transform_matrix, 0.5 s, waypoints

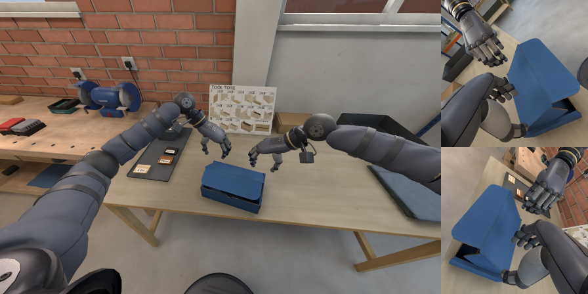R 504 -69 193, 0 0 -100, 21 98 0, 53, tips 15 13 124, 21 81 125, 4 82 125, -13 81 121, -27 84 110. L 532 121 193, 0 0 -100, 7 100 0, 54, tips 15 -12 124, 21 -81 125, 4 -81 125, -12 -82 122, -27 -84 109. Base. Head 11 43. Camera 132 16 616, 72 15 -68, 20 -98 0
right matrix: -0.977 0.214 0.003 0.504 0.214 0.977 0.003 -0.069 -0.003 0.004 -1.000 0.193; gripper: 0.053; thumb: 0.015 0.013 0.124; index: 0.021 0.081 0.125; middle: 0.004 0.082 0.125; ring: -0.013 0.081 0.121; little: -0.027 0.084 0.110
left matrix: -0.997 0.071 -0.003 0.532 0.071 0.997 -0.001 0.121 0.003 -0.001 -1.000 0.193; gripper: 0.054; thumb: 0.015 -0.012 0.124; index: 0.021 -0.081 0.125; middle: 0.004 -0.081 0.125; ring: -0.012 -0.082 0.122; little: -0.027 -0.084 0.109
base: 0.000 0.000 0.000
head: 0.200 0.751

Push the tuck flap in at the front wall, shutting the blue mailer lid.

right matrix: -0.969 0.202 0.143 0.539 0.209 0.977 0.032 -0.067 -0.133 0.061 -0.989 0.178; gripper: 0.056; thumb: 0.015 0.012 0.124; index: 0.021 0.082 0.125; ring: -0.013 0.081 0.122
left matrix: -0.997 -0.070 0.029 0.517 -0.072 0.995 -0.073 0.115 -0.023 -0.074 -0.997 0.205; index: 0.021 -0.082 0.125
